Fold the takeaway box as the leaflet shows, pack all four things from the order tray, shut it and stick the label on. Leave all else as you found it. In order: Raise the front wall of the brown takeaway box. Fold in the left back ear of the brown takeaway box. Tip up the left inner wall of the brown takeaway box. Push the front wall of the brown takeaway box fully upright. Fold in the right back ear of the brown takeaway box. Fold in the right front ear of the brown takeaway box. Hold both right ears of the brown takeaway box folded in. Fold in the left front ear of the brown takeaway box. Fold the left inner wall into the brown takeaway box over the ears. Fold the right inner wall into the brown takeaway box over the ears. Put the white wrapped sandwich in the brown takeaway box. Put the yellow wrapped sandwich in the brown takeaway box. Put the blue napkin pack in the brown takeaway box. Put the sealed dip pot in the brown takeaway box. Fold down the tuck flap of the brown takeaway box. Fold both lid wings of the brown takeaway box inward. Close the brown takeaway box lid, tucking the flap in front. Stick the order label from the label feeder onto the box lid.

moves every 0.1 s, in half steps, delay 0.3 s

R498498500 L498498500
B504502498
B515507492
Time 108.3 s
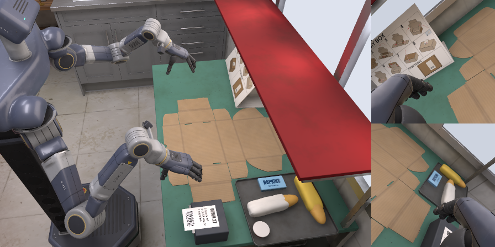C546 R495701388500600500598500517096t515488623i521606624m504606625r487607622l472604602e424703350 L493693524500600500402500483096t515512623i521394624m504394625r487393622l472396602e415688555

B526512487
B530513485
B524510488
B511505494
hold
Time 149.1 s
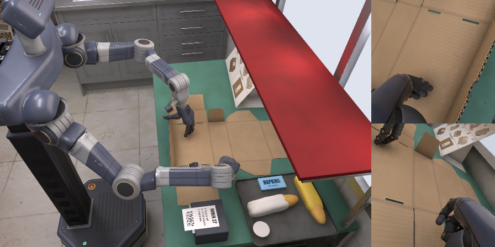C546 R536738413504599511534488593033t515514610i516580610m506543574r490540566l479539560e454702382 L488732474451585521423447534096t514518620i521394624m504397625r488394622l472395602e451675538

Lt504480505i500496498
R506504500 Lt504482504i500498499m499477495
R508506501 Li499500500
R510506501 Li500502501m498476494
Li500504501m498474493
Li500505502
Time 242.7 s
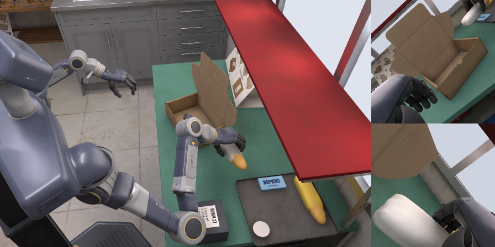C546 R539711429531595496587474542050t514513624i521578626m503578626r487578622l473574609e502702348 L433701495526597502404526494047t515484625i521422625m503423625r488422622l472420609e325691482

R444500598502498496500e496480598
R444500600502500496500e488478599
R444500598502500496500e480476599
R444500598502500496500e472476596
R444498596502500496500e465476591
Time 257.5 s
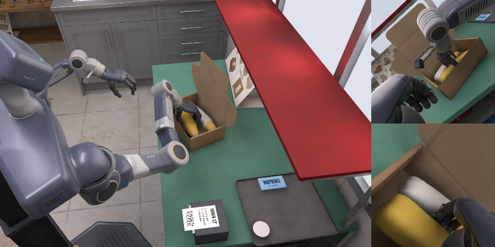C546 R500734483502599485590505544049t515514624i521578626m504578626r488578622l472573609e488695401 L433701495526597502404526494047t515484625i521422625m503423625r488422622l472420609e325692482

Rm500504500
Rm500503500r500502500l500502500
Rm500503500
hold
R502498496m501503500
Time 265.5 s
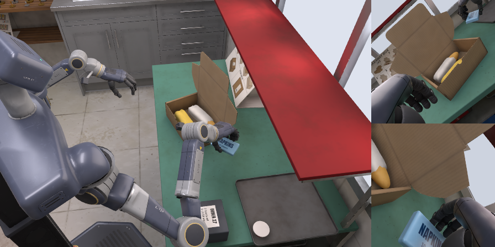C546 R535711434532595503550481584050t515514625i521578626m504579626r488574622l473574609e503698338 L433701495526597502404526494047t515484625i521422625m503423625r488422622l472420609e325691482

R444498602494462504500e511470587
R444498600494462504500e503470591
R446498596494464502500e495472588
R456498577496470502500e492476572
R470498552498480502500
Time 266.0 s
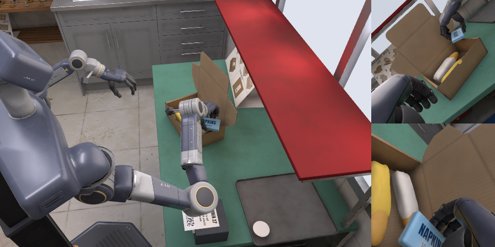C546 R520711463527596506517489598050t515514625i521578626m504579626r488574622l473574609e510689361 L433701495526597502404526494047t515484625i521422625m503423625r488422622l472420609e325692482

R486498525500490500500
hold
hold
hold
hold
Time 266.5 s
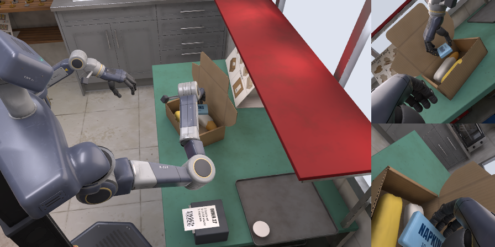C546 R509711482524597507494494600050t515514625i521578626m504579626r488574622l473574609e508683378 L433701495526597502404526494047t515484625i521422625m503423625r488422622l472420609e325692482

hold
hold
R500500496
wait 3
R502516498496496500500
R504536500492492499500
R504556500492494499500
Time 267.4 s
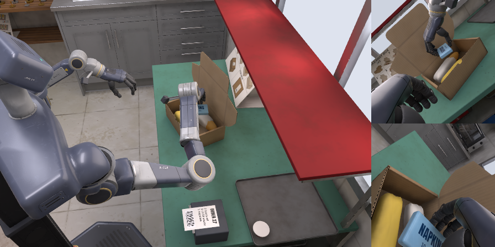C546 R510711482524597507494494600050t515514625i521578626m504579626r488574622l473574609e508684377 L433701495526597502404526494047t515484625i521422625m503423625r488422622l472420609e325692482

R502564500494496500500t500516498i499491499m500495499
R500556498t500505500i500497500m500498500r500499500
R500540498t500499500i500501500m500501500r500501500l500501500e494514498
R500522496500500500500t500498500i500502500m500502500r500503500l500503500
R500506496t500497500i500503500m500504500r500504500l500504500
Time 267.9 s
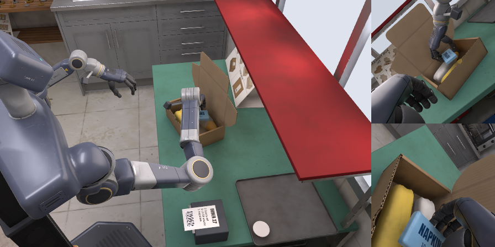C546 R511723482524597503490500599050t515513625i521578626m504579626r488574622l473574609e506687378 L433701495526597502404526494047t515484625i521422625m503423625r488422622l472420609e325692482

Ri500503500r500505500l500504500
R500504498t500498500
Rr500504501
hold
hold
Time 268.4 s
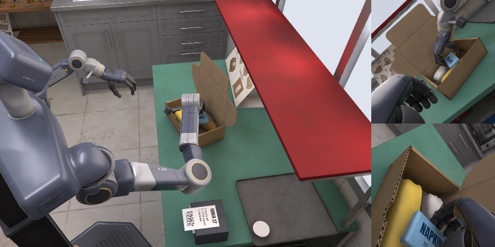C546 R511728482524597503489499599058t515510625i521582626m504583626r487577621l473578609e506689378 L433701495526597502404526494047t515484625i521422625m503423625r488422622l472420609e325692482

hold
hold
R500498496m500499499
R500492496t500494500i500506500m500505499r501510500l500509500
R498474496i500507500m500507499r501512500l500510500
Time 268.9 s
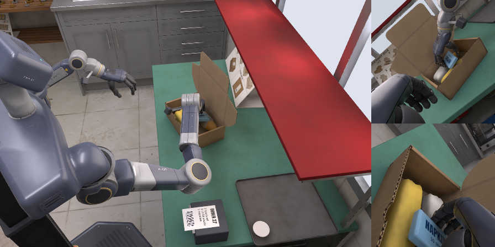C546 R511728482524597503489499599059t515509625i521583626m504584626r487580622l473579609e506689378 L433701495526597502404526494047t515484625i521422625m503423625r488422622l472420609e325692482

R498452496502502500500t500497500i500505500m500505500r500509500l500510499
R501434488506508500500t500498499i500503499m500503500l500506498
R508428473510518501500
R524444446512532497500i500502500e518494453
R539470419510544497500t500499500e515506433
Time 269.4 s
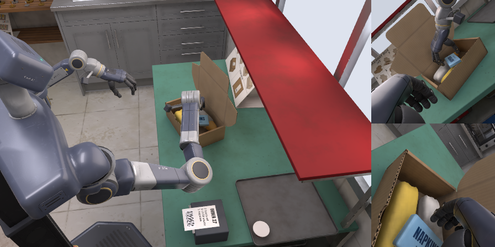C546 R511723482524597503490499599070t515504625i521589626m504590625r488591622l473589609e507687378 L433701495526597502404526494047t515484625i521422625m503423625r488422622l472420609e325692482

R550488404508550497500
R554496398508552497500
R557500394508554497500
R557500394506554494500e491524435
R557500394504554494500e488518443
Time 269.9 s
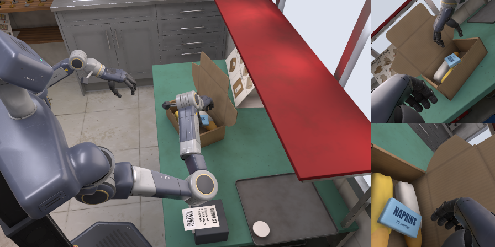C546 R518711466528596504522489597073t515503624i521591626m504590625r488591622l473589609e510688364 L433701495526597502404526494047t515484625i521422625m503423625r488422622l472420609e325692482

R556500396506556496500e486520449
R556500396506556496500e484520453
R557502394504552496500e482518454
R555504392502546498500e478518450
R549506392502536500500e474516444
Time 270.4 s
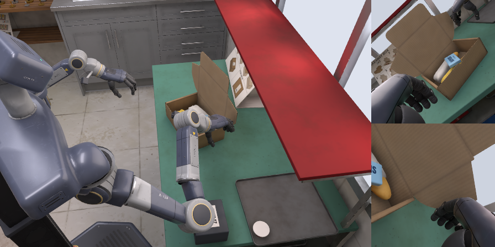C546 R534711438532595497565481573073t515503624i521591626m504590625r488591622l473589609e506695346 L433701495526597502404526494047t515484625i521422625m503423625r488422622l472420609e325692482

R541510389498520504500e469512431
R533512386495508508500e460510423
R529514384493500509500e454508422
R529516384493498509500e452504426
R529516386495498512500e451502434
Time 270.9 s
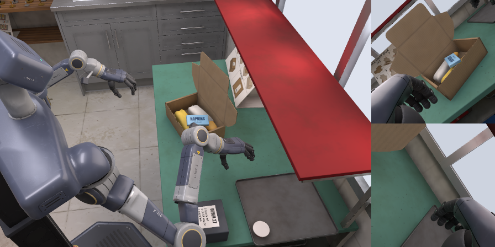C546 R547712408530595488587478544073t515503624i521591626m504590625r488591622l473589609e499700330 L433701495526597502404526494047t515484625i521422625m503423625r488422622l472420609e325692482

R529514386495498512500e452498442
R529514388495498510500e456494450
R526514394495500510500e461492457
R521510415495500508500e472492470
R515506443e483494483
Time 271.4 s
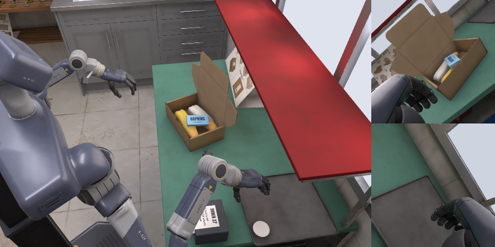C546 R556717374519597483588491546073t515503624i521591626m504590625r488591622l473589609e483701308 L433701495526597502404526494047t515484625i521422625m503423625r488422622l472420609e325692482

R506502472498500502500
R501500492
hold
hold
hold
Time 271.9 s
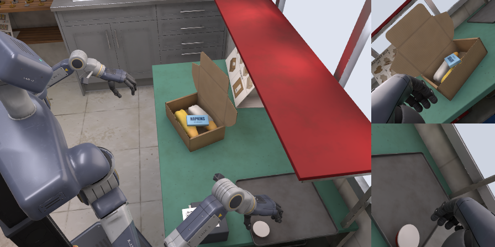C546 R560719357514597481588496547073t515503624i521591626m504590625r488591622l473589609e479700304 L433701495526597502404526494047t515484625i521422625m503423625r488422622l472420609e325692482

hold
R496498500
hold
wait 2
R500514502
R504532504
